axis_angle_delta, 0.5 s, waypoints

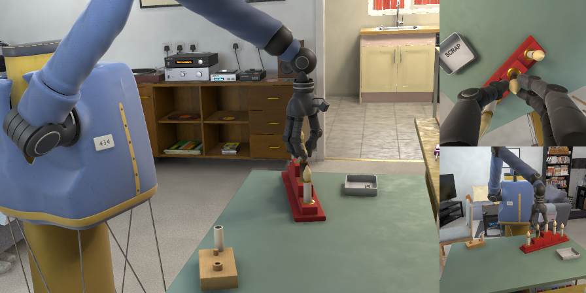R 695 230 169, 0 -1 -100, -28 -96 1, 11, tips 0 -17 177, 15 17 178, -15 17 177. Camera 1394 -1181 615, -56 79 -26, 82 57 -6

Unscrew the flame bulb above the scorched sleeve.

position: -0.2 0.0 0.0; rotation: 0.01 0.00 1.00 26.9; gripper: 0.0; thumb: 0.0 1.0 -0.4; index: 0.0 -0.6 -0.2; middle: 0.0 -0.5 -0.2
